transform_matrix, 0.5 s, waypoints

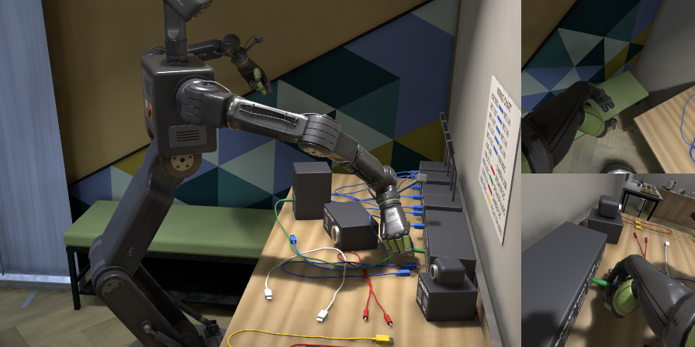R 544 -473 28, 34 -24 -91, -53 -85 2, 0, tips 17 38 104, 19 53 106, 6 44 71, -10 40 62, -21 39 57. L 420 393 294, 29 -46 -84, -60 -77 22, 20, tips 15 -29 124, 23 -64 125, 6 -64 125, -10 -40 66, -21 -39 59. Base. Camera -276 -1715 794, 28 89 -35, 95 -31 0
right matrix: 0.777 -0.527 0.344 0.544 -0.472 -0.849 -0.237 -0.473 0.417 0.022 -0.909 0.028; gripper: 0.000; thumb: 0.017 0.038 0.104; index: 0.019 0.053 0.106; middle: 0.006 0.044 0.071; ring: -0.010 0.040 0.062; little: -0.021 0.039 0.057
left matrix: 0.749 -0.596 0.289 0.420 -0.435 -0.772 -0.464 0.393 0.500 0.222 -0.837 0.294; gripper: 0.020; thumb: 0.015 -0.029 0.124; index: 0.023 -0.064 0.125; middle: 0.006 -0.064 0.125; ring: -0.010 -0.040 0.066; little: -0.021 -0.039 0.059
base: 0.000 0.000 0.000

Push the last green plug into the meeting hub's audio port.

right matrix: 0.755 -0.561 0.338 0.549 -0.501 -0.827 -0.254 -0.476 0.422 0.022 -0.906 0.032; thumb: 0.022 0.062 0.088; index: 0.025 0.030 0.089; middle: 0.006 0.044 0.065; ring: -0.009 0.040 0.058; little: -0.021 0.040 0.052
left matrix: 0.749 -0.596 0.290 0.419 -0.435 -0.772 -0.463 0.393 0.500 0.221 -0.837 0.294; index: 0.023 -0.065 0.125; middle: 0.006 -0.065 0.125; ring: -0.010 -0.040 0.067
